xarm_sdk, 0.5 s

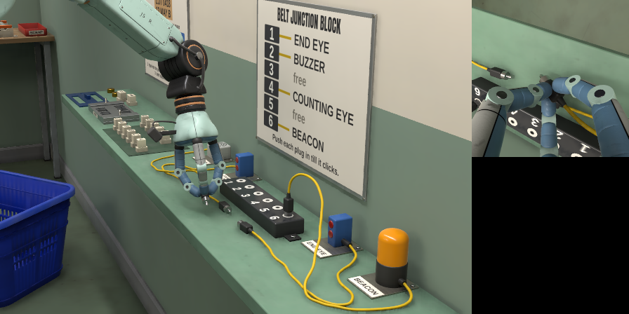R 560 -44 51, -1 -38 -93, 34 87 -36, 6, tips 0 -7 143, 12 4 146, -12 5 146. Base. Camera 36 -1196 509, 44 85 -30, 89 -46 0
arm.set_servo_cartesian([560.2, -43.8, 50.6, -158.7, 6.8, 161.3])
arm.set_gripper_position(36)
arm.move_thumb(0.0, -6.8, 143.4)
arm.move_index(12.2, 4.4, 145.8)
arm.move_middle(-12.3, 4.7, 145.6)
base.move(0.0, 0.0, 0.0)

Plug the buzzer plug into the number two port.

arm.set_servo_cartesian([606.4, -36.6, 71.9, -189.8, 7.9, 139.4])
arm.set_gripper_position(70)
arm.move_thumb(0.0, 4.1, 137.4)
arm.move_index(-18.8, -5.6, 123.8)
arm.move_middle(18.7, -5.2, 123.6)
base.move(0.0, -0.1, 0.0)
